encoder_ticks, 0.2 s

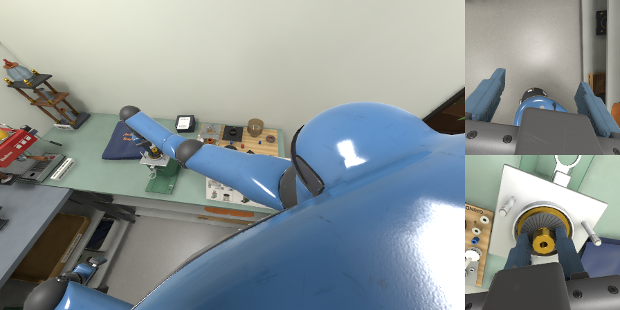R joints -17 59 38 0 -97 -148, 701 -24 1007, 0 0 -100, 25 97 0, 35. L joints 30 -12 128 0 -96 0, 375 387 920, 29 18 -94, 50 -86 -1, 94. Torso joints 721. Base. Head -38 55. Camera 87 -44 1636, 45 -35 -82, -62 -79 0
1853,2718,2482,2047,947,363,35,2387,1917,3503,2043,951,2049,94,721,0,0,2048,1616,2674

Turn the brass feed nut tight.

1853,2718,2483,2047,946,363,18,2387,1917,3503,2043,951,2049,94,721,0,0,2048,1616,2674
